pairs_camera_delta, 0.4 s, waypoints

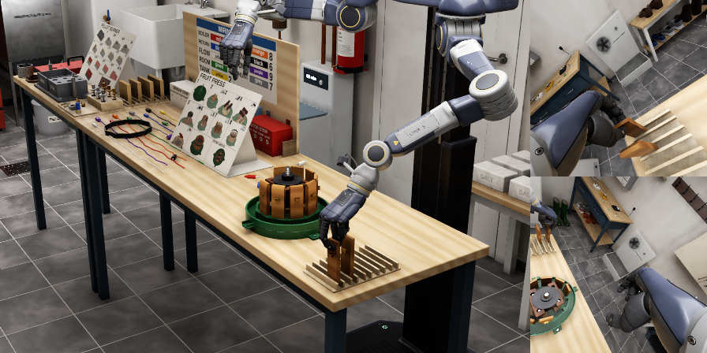R -69 -294 2215, 1 93 37, -45 34 -83, 28, tips 15 17 125, 15 77 125, 6 44 74, -10 40 66, -21 39 60. L 169 162 1905, 1 93 37, 84 -21 50, 7, tips 15 -36 124, 23 -58 125, 7 -58 125, -10 -41 57, -21 -41 52. Base. Camera 979, -1 -93 -37

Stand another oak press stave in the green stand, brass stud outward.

R: position x=+0 y=+0 z=+0 grip=-1 thumb thumb_x=+0 thumb_y=+0 thumb_z=+0 index index_x=+0 index_y=+0 index_z=+0 middle middle_x=+0 middle_y=+0 middle_z=+0 ring ring_x=+0 ring_y=+0 ring_z=+0 little little_x=+0 little_y=+0 little_z=+0 | L: position x=-10 y=-52 z=+2 grip=-7 thumb thumb_x=+2 thumb_y=-20 thumb_z=-8 index index_x=-2 index_y=+10 index_z=-3 middle middle_x=-1 middle_y=+10 middle_z=-5 ring ring_x=-1 ring_y=-1 ring_z=-2 little little_x=+0 little_y=-1 little_z=-2 | base forward=+0 left=+0 turn_left=+0.0
